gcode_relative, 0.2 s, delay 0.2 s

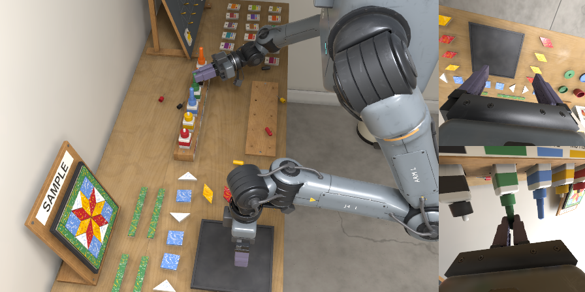R 428 -381 131, 88 43 -21, -44 90 -1, 12. L 220 290 209, 0 0 -100, 0 100 0, 94. Base. Camera 218 822 1119, 7 -67 -74, -99 -11 0

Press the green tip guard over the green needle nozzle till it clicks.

T1 G91 G1 X-1.9 Y-0.7 Z-5.0 A-0.5 B0.6 C-0.3 S0.0
